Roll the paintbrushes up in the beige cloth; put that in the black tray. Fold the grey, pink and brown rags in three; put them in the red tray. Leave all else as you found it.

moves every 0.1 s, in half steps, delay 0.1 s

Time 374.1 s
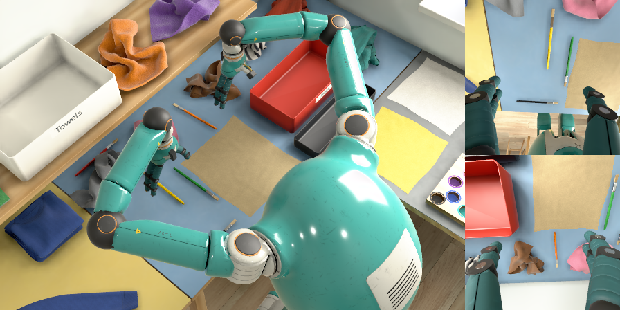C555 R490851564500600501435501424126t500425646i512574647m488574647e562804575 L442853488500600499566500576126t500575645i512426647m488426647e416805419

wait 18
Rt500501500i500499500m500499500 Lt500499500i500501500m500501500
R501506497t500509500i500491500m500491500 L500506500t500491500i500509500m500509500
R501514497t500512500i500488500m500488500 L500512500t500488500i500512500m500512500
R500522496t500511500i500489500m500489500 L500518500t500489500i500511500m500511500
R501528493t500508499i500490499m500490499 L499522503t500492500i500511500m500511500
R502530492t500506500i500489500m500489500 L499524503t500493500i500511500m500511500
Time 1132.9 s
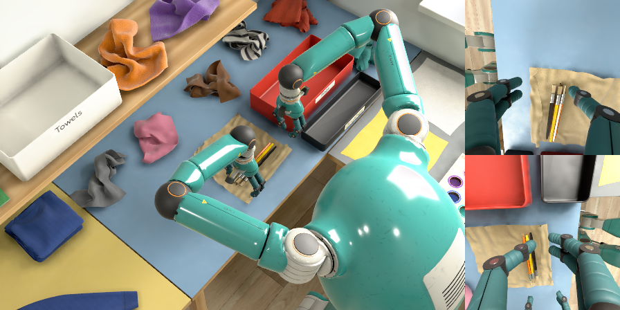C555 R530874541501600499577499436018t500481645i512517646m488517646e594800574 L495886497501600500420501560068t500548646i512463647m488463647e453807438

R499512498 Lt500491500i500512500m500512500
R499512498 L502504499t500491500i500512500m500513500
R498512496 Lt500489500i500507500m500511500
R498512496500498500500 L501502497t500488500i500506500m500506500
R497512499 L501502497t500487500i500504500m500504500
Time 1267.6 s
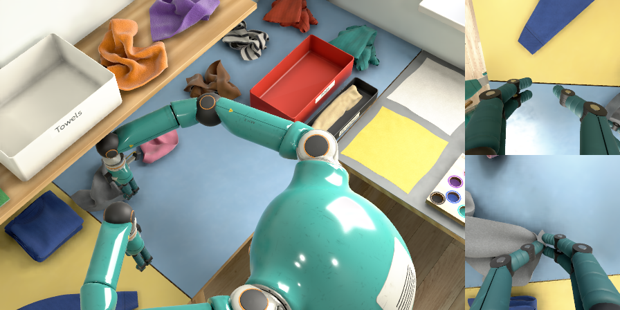C555 R404893499503600497575496434000t500493643i512507645m488507645e473822521 L420873432500600500424500565032t500525646i512475647m488476647e420806358

R504498498t500507497
hold
hold
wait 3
R508500493
R517500489
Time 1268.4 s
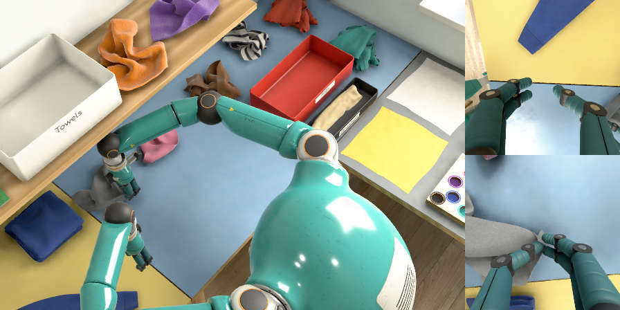C555 R405893499503600497575496434000t500493644i512507645m488507645e473822521 L420873432500600500424500565032t500525646i512475647m488476647e420806358

R527498483
R533498477
R535496476
R535496476
R537498475i500494498
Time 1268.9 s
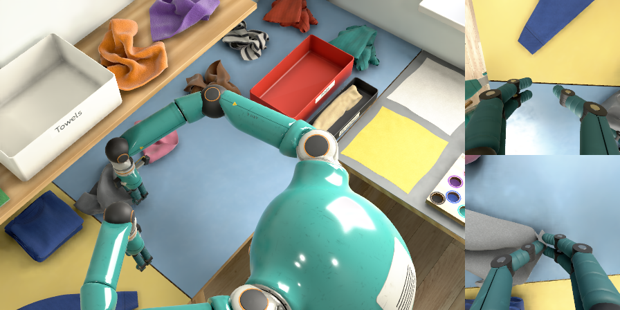C555 R413892493503600497575496434000t500493644i512507645m488507645e477820527 L420873432500600500424500565032t500525646i512475647m488476647e420806358

R537498475
R536496474
R534496475
R535498476
R537498475
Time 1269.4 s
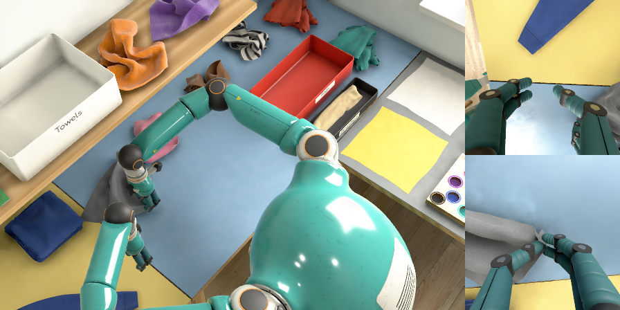C555 R422891486503600497575496434000t500493644i512507646m488507645e480818531 L420873432500600500424500565032t500525646i512475647m488476647e420806358

R538498477500502500500
R537498480502506499500
R539498483501510497500
R542498489499512498500
R543500490500514500500
